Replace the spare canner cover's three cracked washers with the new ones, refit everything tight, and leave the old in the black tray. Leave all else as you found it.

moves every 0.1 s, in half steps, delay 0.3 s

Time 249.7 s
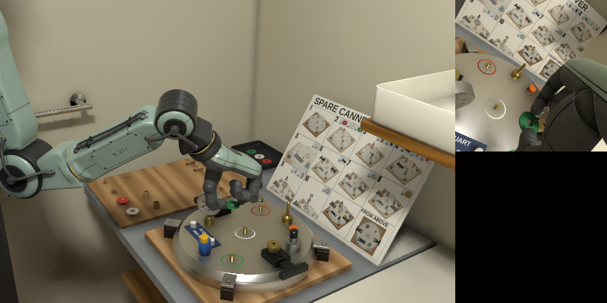C523 R506630479502600500589499545012t523534629i523577631m508553580r487550571e404609479

R498554495
R498550499
R499542502500500500500
R500532500
R500520500
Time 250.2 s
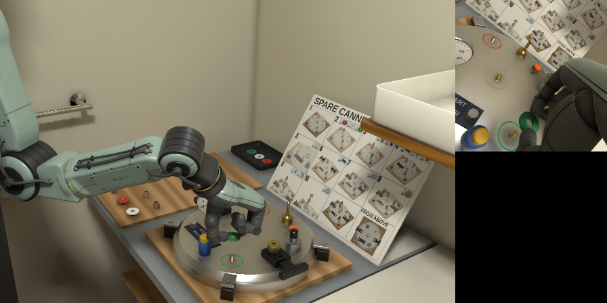C523 R506643470500600500585500552012t523534629i523577631m508553580r487550571e405608477

R500512500
hold
hold
hold
R501502498
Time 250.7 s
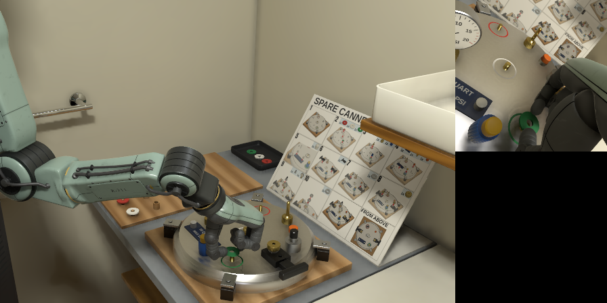C523 R506651470500600500585500552012t523534629i523577631m508553580r487550571e403609477

R501504498
R501508498
R501512498
R501514498
R500514500
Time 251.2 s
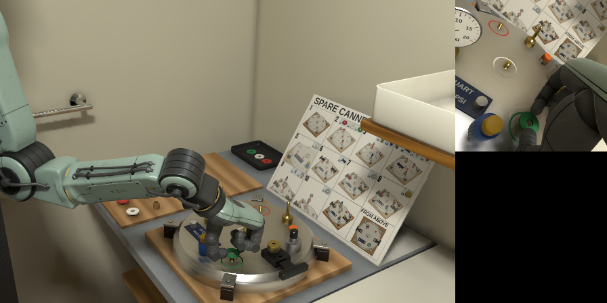C523 R507652469500600500585500552012t523534629i523577631m508553580r487550571e403609477

R499512502
R499508502
hold
hold
hold
